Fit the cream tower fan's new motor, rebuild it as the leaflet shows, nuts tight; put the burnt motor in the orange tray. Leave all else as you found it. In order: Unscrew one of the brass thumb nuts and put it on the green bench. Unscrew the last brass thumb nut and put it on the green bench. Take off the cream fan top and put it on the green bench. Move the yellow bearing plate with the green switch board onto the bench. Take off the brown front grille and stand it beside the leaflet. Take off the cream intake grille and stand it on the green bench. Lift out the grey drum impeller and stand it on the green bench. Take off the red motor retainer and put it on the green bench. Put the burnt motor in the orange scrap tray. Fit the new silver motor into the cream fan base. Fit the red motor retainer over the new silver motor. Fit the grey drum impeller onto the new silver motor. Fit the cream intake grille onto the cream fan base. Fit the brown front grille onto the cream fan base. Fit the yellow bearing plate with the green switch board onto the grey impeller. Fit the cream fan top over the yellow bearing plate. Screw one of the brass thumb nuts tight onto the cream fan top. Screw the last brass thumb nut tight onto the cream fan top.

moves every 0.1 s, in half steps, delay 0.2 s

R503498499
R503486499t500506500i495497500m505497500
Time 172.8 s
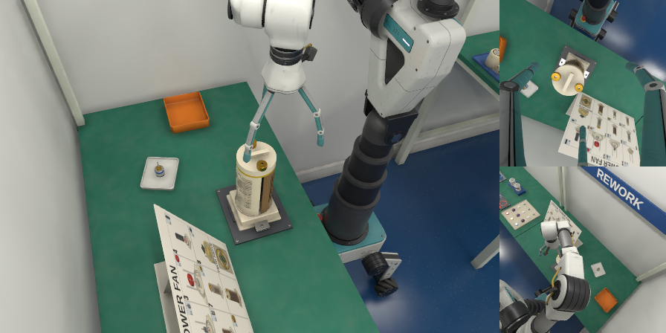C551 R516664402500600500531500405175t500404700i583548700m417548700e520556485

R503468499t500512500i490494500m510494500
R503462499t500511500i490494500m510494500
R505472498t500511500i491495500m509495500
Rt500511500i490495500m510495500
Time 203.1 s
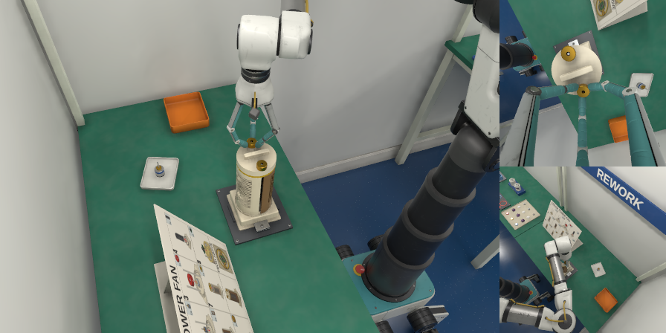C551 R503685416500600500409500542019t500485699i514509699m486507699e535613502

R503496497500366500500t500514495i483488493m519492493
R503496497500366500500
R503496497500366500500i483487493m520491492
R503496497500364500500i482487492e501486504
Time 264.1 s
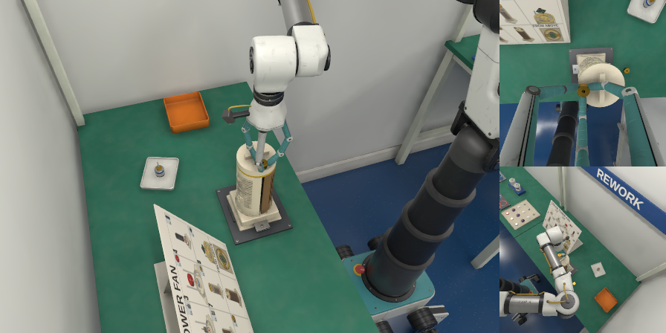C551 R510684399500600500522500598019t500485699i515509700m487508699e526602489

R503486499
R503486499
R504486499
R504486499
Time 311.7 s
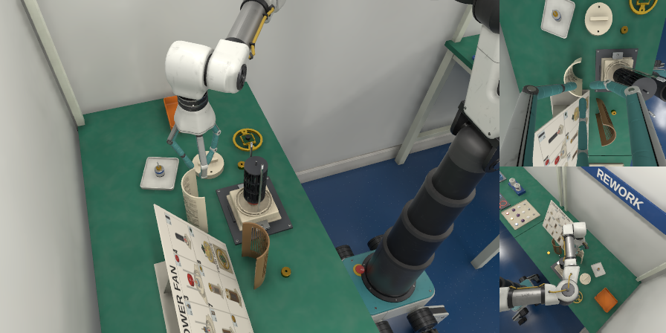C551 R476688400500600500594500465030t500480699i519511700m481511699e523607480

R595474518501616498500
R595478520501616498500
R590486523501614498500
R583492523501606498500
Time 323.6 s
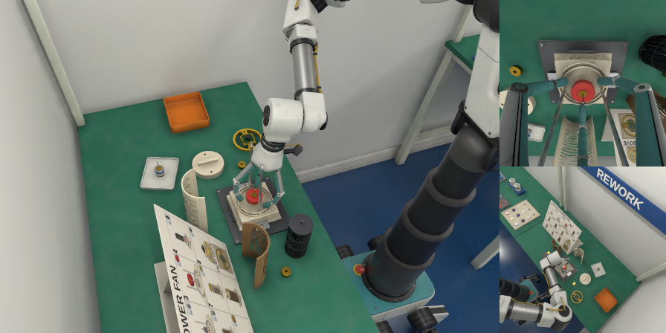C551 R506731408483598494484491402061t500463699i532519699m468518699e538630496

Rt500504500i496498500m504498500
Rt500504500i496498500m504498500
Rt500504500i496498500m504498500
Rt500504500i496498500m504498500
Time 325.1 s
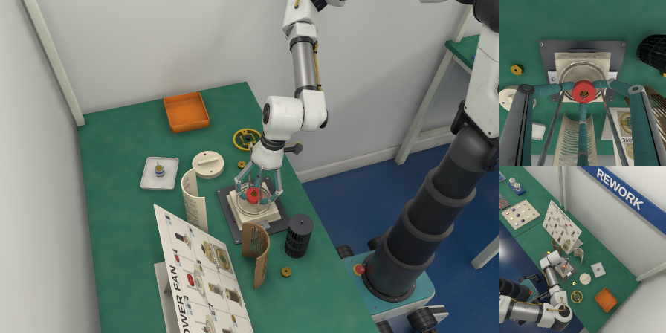C551 R506729407483598494484491402038t500477697i523514698m477514699e537629497

R502460501
R504452499i448470472
R503452499
R503460499
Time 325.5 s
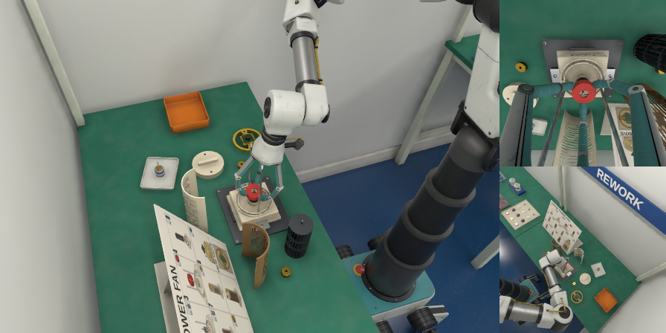C551 R506724408482598494484491402038t500477697i523514698m477514699e537627498

Rt500537485i447471471m553470471
hold
R503496499
hold
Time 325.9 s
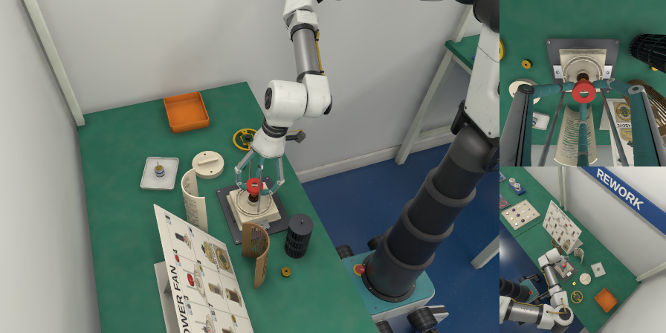C551 R506718408482598494484491402038t500477697i523514698m477514699e537625499

hold
R518498504
R538498511
R568498524m554471470
R588498533
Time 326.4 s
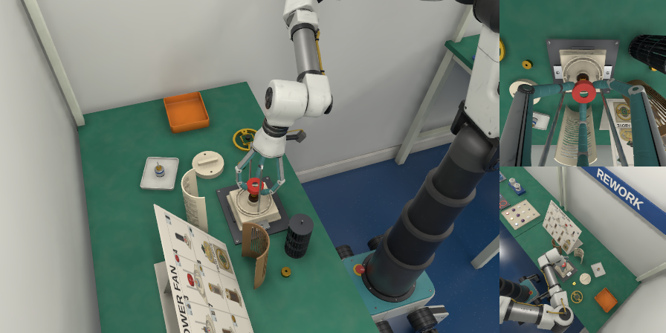C551 R507718408482598494484491402038t500477697i522514698m477514699e537624499

R587502541e535496550
R570508550501500498500
R540516561501500496500
R515526573503500492500
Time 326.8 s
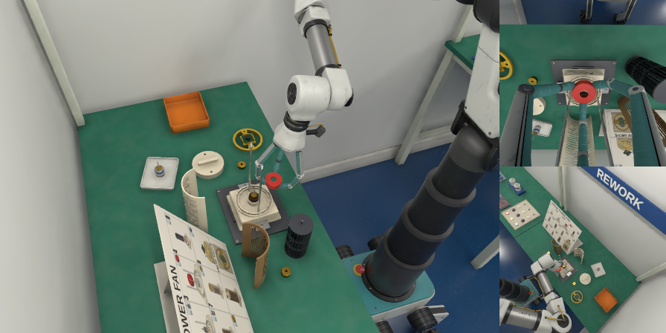C551 R522719415482598494484491402038t500477697i523514698m477514699e543625507

R498540590503500491500
R487548604503500491500m554472470
R482554612503500491500
R482554612503500491500
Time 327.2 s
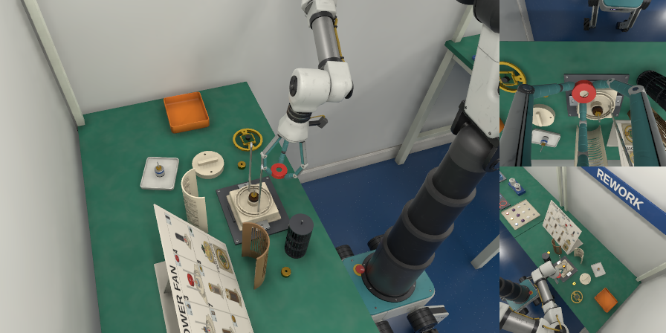C551 R523725429487599495484493402038t500477697i523514698m477514699e550621516

R483554604505500491500t500536486i447472472
R486554588505500493500
R492556561e511496510
R497558533
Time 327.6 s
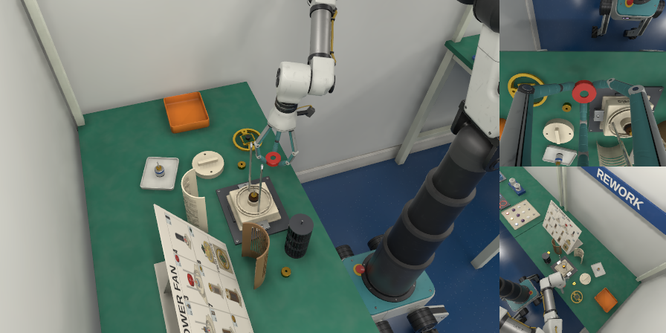C551 R520734446492600497483496402038t500477697i523514698m477515699e555618522

R498548512
R501538503
hold
R503508497
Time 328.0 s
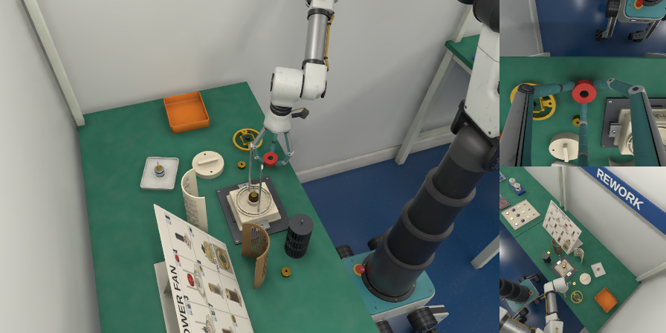C551 R519743452493600498483497401038t500477697i523514698m477515699e556619523

hold
hold
Rt500528490i458479481m543478480
Rt500510498i485492496m515492496
Rt500499500i500500501m499500500
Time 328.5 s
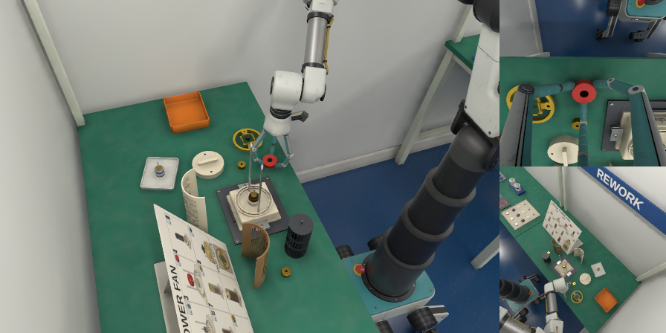C551 R519745452493600498483497401038t500477697i523514698m477515699e556621522

Rt500499500i501501500m499500500
Rt500499500i502501500m500501500
Rt500499500i502501500m500501500
Rt500495500i505503500m496503500
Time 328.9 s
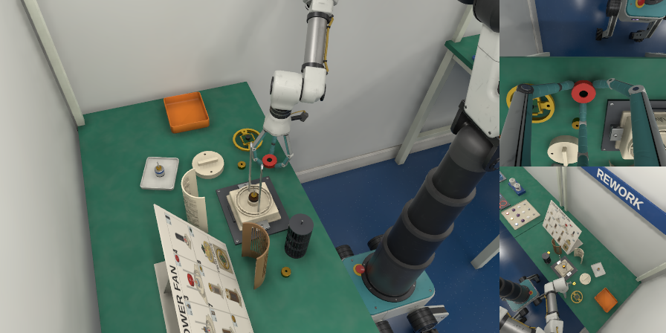C551 R519745452493600498483497401043t500474698i524515699m474515699e556621522

Rt500491501i508504501m494504500
Ri510504501m495503500
Ri509504502m498500500
R502496501t500497501i508504502
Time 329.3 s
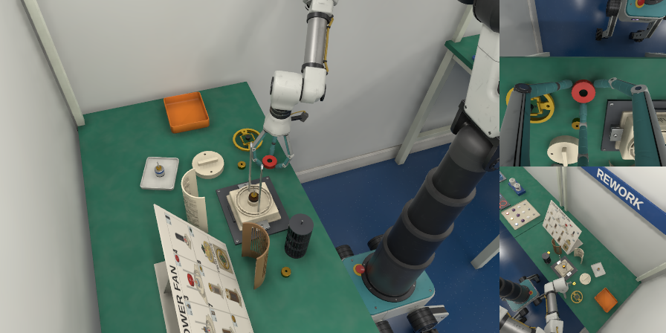C551 R519745452493600498483497401052t500469698i526516698m471518699e556621522

R504482499i508503502
R505464498
R505446487i501500500
R507436473499500502500i496498499
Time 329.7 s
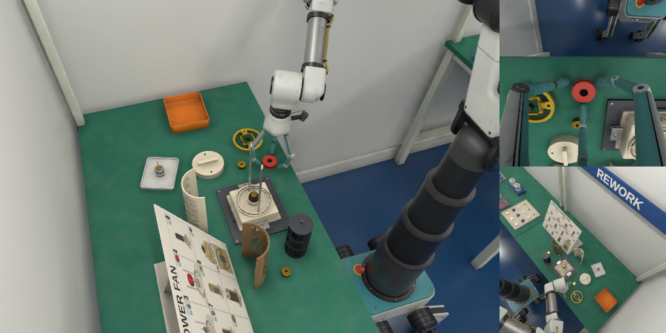C551 R519744452493600498483497401062t500463700i534520700m469518699e556620522

R513434443498500506500i495498499
R520436418497500508500
R523438396497500508500
R523438385497500508500e458516458
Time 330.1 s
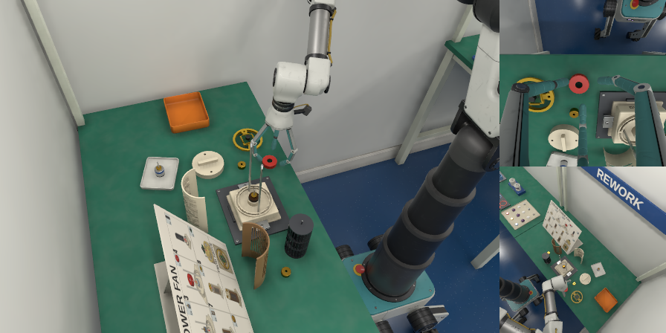C551 R520735448492600497483496401061t500463700i533519700m469518699e556618523

R519438384497500509500
R516440387497500509500
R510450404497500508500
R498460421498500506500
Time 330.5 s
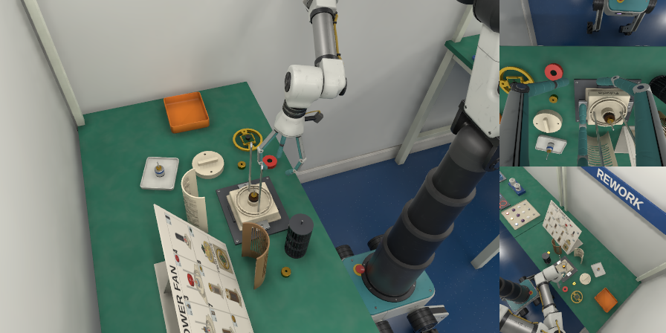C551 R523725430487599495484493402060t500463700i532518699m469518699e550621516

R475474438499500504500
R450482449
R434490458
R428494464
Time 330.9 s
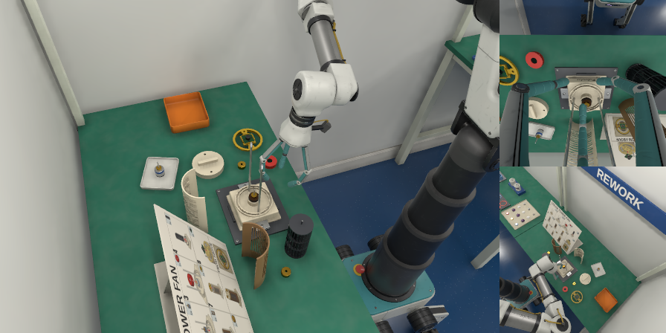C551 R522718415483598494484491402060t500463700i532518699m469518699e543624507

R435496473e478490473
R448496480
R469498487499500502500
hold
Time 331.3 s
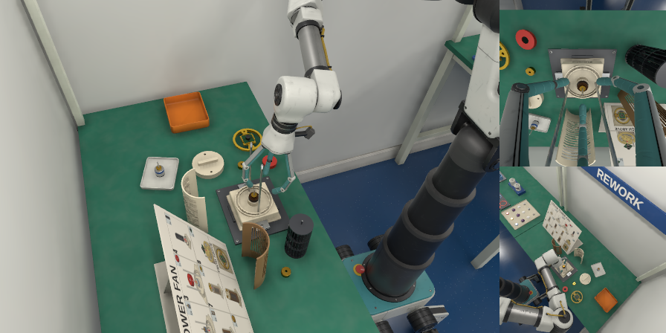C551 R511717409483598494484491402060t500463700i532518699m469518699e538624501

hold
hold
hold
R503512499t500505500i496498500m504498500
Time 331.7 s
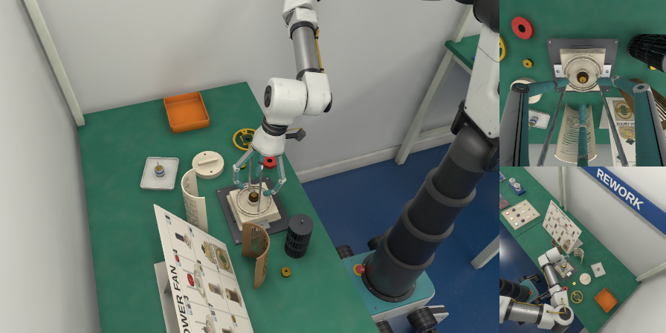C551 R506717407483598494484491402060t500463700i532518699m469518699e536623499

R503530499
R503552499t500505500i496498500m504498500
R503562499t500505500i496498500m504498500
R504560499t500501500i499499500m501499500
R503546499t500506498i493496498m507496498
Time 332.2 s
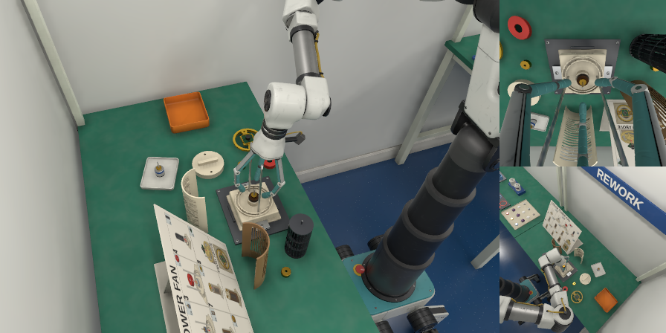C551 R506721407483598494484491402051t500468700i528516700m472516699e537625498

R503526499t500501500i498499500m502499500
Rt500505499i495497499m505497499
R503502497t500498501i501501501m498501501
hold
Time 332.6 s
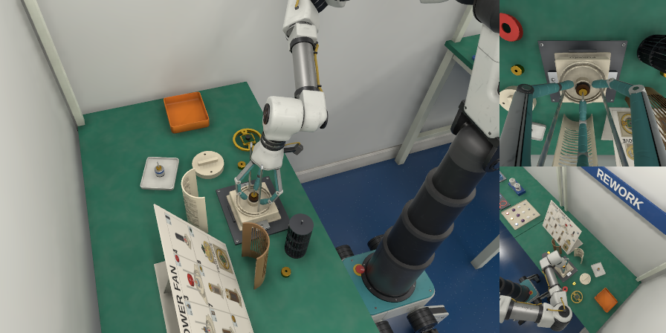C551 R506730408483598494484491402041t500473699i523514699m477513699e538630496

hold
hold
Rt500505500i496497500m504498500
hold
Rt500505500i496497500m504498500
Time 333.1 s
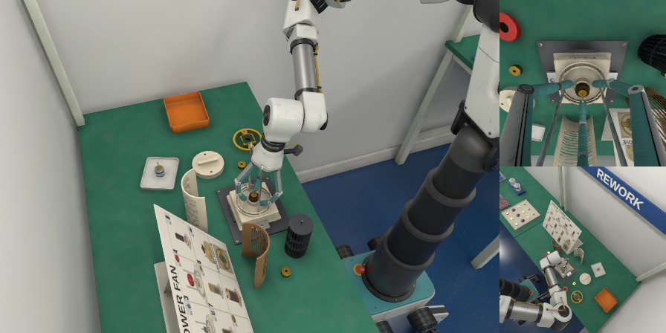C551 R506731407483598494484491402043t500472700i524514699m476514699e538630496

Rt500505500i496498500m504498500
Rt500505500i496498500m504498500
Rt500500499i496498500m504498500
Rt500499500i501500500m504497500
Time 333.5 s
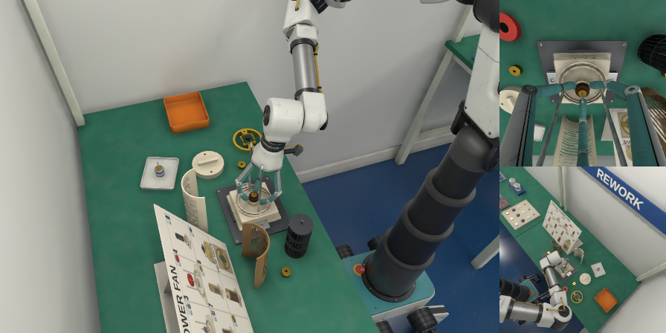C551 R506731407483598494484491402031t500478700i519511699m481511699e538630496

Rt500504499i496498499m503498499
Rt500510498i490495497m508495497
hold
R503492499t500509498i491494497m509494497
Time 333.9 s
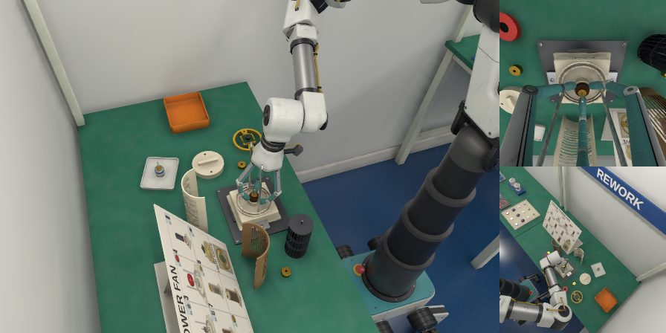C551 R506730407483598494484491402026t500480699i517510699m484509699e538630496

R503480499t500509497i489492496m511493496
R503470499t500510497i488492495m512493495
R503462499t500511497i487491495m514492495
R503468499t500512496i485491494m515491494
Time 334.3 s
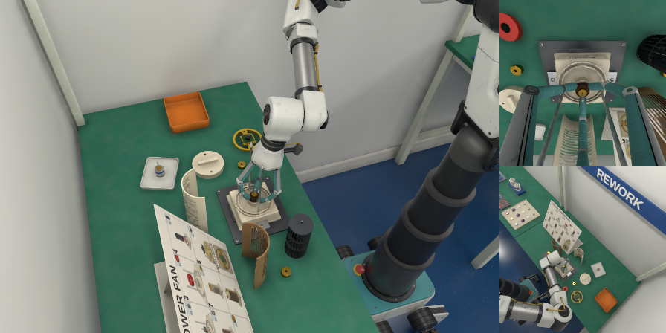C551 R507728407483598494484491402023t500482699i515509699m485509699e538629497

Rt500513496i484490494m516490494
Rt500514495i483490493m517489493
R502496501t500515495i481489492m518488492
Ri480488492m519488492
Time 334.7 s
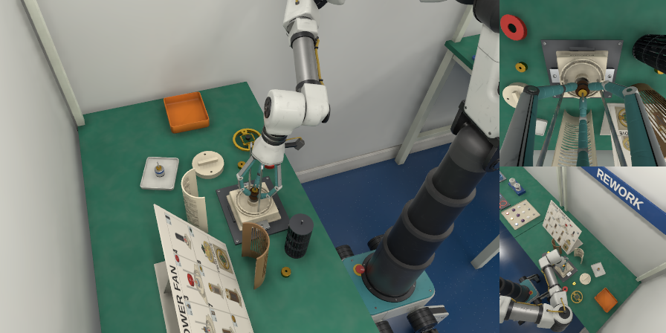C551 R507725407483598494484491402023t500482699i515509699m485509699e537628498

Rt500515495i481488492
R504498499
R520498505e502492511
R540498512
R568496524
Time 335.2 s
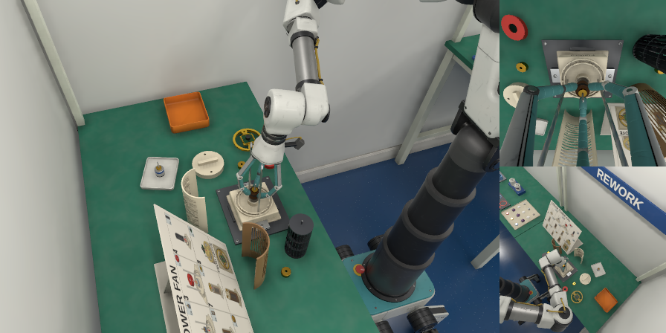C551 R507725408483598494484491402022t500482699i515509699m485509699e538628498

R587496536
R580494555
R555492572
R520490596
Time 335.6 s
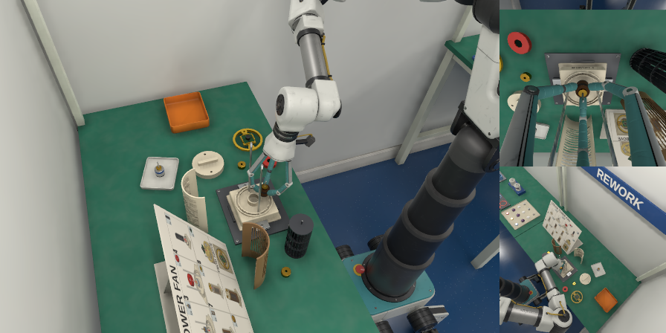C551 R515725411483598494484491402022t500482699i515509699m485509699e540627502

R489490612
R461494620501500498500
R442496619
R427500612e543446553
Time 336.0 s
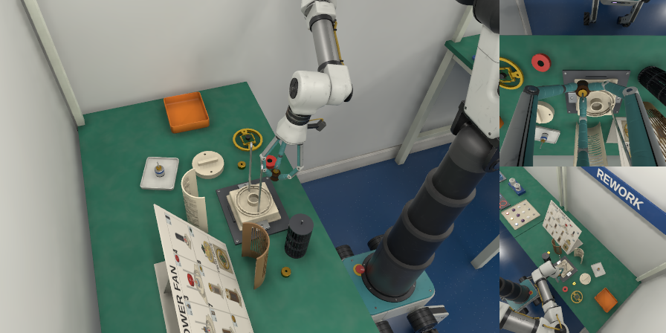C551 R520723428482598494484491402022t500482699i515509699m485509699e551620519

R418504609e534450542
R415506606
R411506605
R410506602
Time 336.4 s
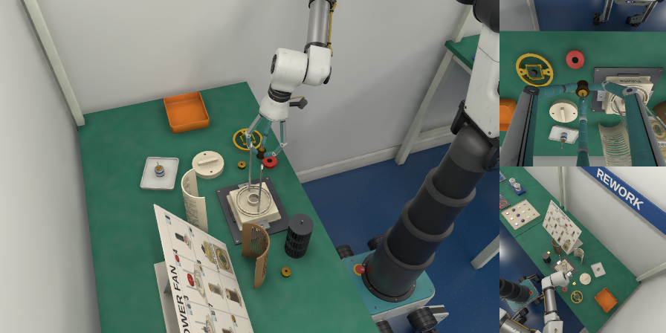C551 R510724445484598494484491402022t500482699i515509699m485509699e557614525

R406504601
R405504598
R401500595
R400498592
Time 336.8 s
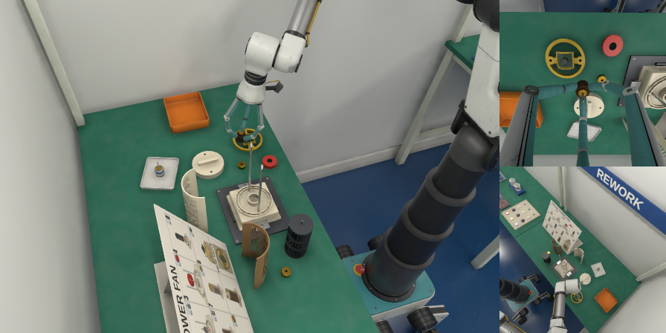C551 R494726463484598494484491402022t500482699i515509699m485509699e559610528

R397496589
R396494587e463502472
R395492584503500499500
R398490581
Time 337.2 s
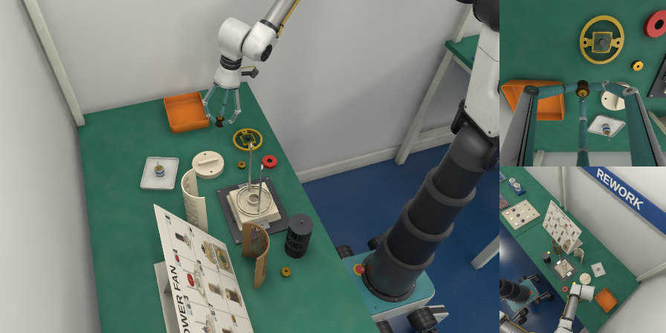C551 R477726479484598493484491402022t500482699i515509699m485509699e557609526

R404490575
R423492562
R444492544
R470494526
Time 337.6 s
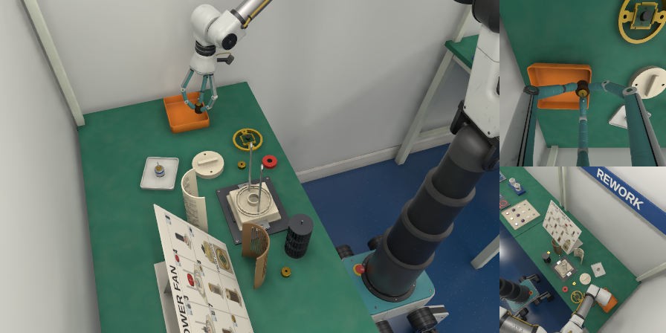C551 R459726493485599494484491402022t500482699i515509699m485509699e549610520

hold
hold
hold
hold
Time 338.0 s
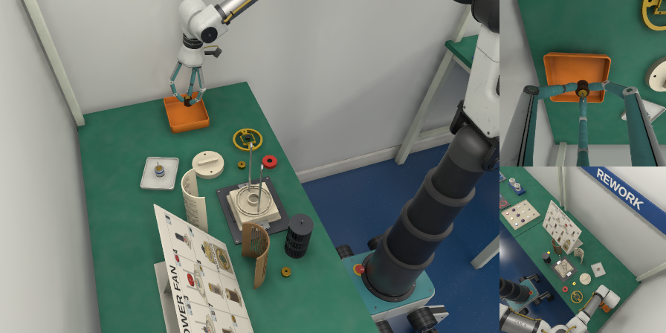C551 R451726499485599494484492402022t500482699i515509699m485509699e545612515

R511508498
R520522496
R522544497498502499500
R518556498
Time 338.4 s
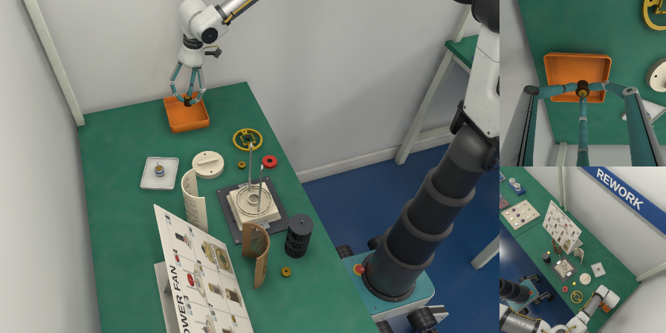C551 R452726499485599494484492402022t500482699i515509699m485509699e545612516

R510558497
R506550496
R506536496
R505522498
